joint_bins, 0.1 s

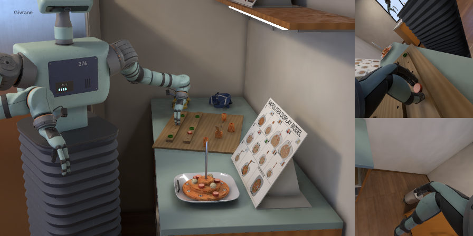R joints 49 67 -47 135 77 -103 105, 418 -203 216, 0 0 -100, 100 0 0, 81, tips 13 -10 103, 18 89 104, 3 90 105. L joints -49 37 56 60 138 -121 -85, -118 614 35, 0 0 -100, -74 67 0, 28, tips 12 -19 105, 18 -60 105, 4 -60 105. Torso joints 306. Base. Camera 1555 -618 752, -76 56 -32, 59 81 0

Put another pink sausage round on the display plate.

128 128 128 128 128 128 128 255 128 128 128 128 128 128 128 128 128 128 128 128 129 128 128 128 57 128 127 128 128 129 128 128 129 128 128 128 128 128
